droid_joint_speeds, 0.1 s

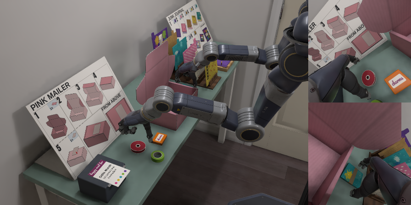R joints 37 35 -70 82 3 -70 39, 565 -186 47, 0 -14 -99, 99 -10 1, 79, tips 15 0 124, 24 94 126, 6 94 125, -10 40 66, -21 39 60. L joints -10 24 33 84 2 -69 -25, 564 286 66, 2 0 -100, -100 0 -2, 96, tips 15 11 123, 24 -105 124, 6 -105 125, -10 -40 66, -21 -39 60. Torso joints 641. Base. Camera 75 1045 815, 40 -73 -56, -88 -48 -1

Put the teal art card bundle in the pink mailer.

[-0.08, -0.04, 0.01, -0.29, -0.07, 0.26, 0.06, 0.18, 0.000, 0.000, 0.000, 0.000, 0.000, 0.000, 0.000, 0.000, 0.000, 0.000, 0.000, 0.000, 0.000, 0.000, 0.000, 0.00, 0.00, 0.00, 0.01, 0.00, 0.00, 0.00, 0.00, 0.000, 0.000, 0.000, 0.000, 0.000, 0.000, 0.000, 0.000, 0.000, 0.000, 0.000, 0.000, 0.000, 0.000, 0.000, 0.000, 0.000, 0.000, 0.00]
